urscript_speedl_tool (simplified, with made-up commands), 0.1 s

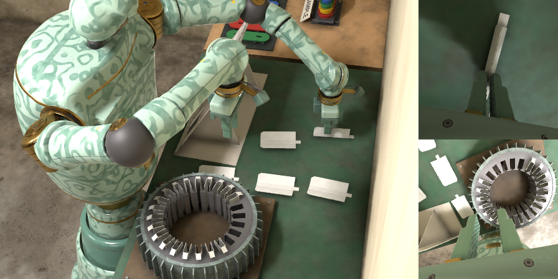R -19 1080 1069, 0 100 0, -37 0 -93, 26. L 265 1431 1397, 1 100 -1, -9 -1 -100, 6. Base. Camera 1448, -5 72 69, 100 6 0

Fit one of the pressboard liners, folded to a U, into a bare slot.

right: speedl(in_tool([0.000, 0.000, 0.000, 0.00, 0.00, 0.00]), a=5)
right: rq_move(195)
left: speedl(in_tool([0.000, 0.021, -0.067, 0.00, 0.00, 0.00]), a=5)
left: rq_move(246)
set_base([0.000, 0.000, 0.00])
